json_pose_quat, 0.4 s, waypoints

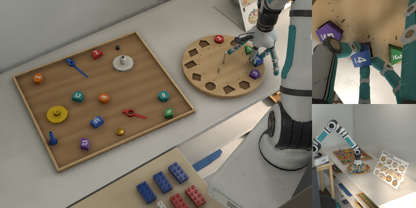R 365 -400 48, 0 0 -100, 12 -99 0, 27, tips 0 -23 147, 94 -31 144, 11 18 146, -11 18 146, -89 -29 145. Base. Camera -101 772 1316, 38 -48 -79, -77 -64 2
{"arm": {"position": [0.365, -0.400, 0.048], "rotation": [0.001, -0.998, -0.059, 0.001], "gripper": 0.027, "thumb": [0.000, -0.023, 0.147], "index": [0.094, -0.031, 0.144], "middle": [0.011, 0.018, 0.146], "ring": [-0.011, 0.018, 0.146], "little": [-0.089, -0.029, 0.145]}, "base": [0.000, 0.000, 0.000]}

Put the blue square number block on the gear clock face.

{"arm": {"position": [0.367, -0.401, 0.045], "rotation": [0.001, -0.998, -0.059, -0.005], "gripper": 0.012, "thumb": [-0.001, -0.013, 0.142], "index": [0.099, -0.032, 0.140], "middle": [0.010, 0.015, 0.145], "ring": [-0.008, 0.007, 0.141], "little": [-0.090, -0.030, 0.145]}}
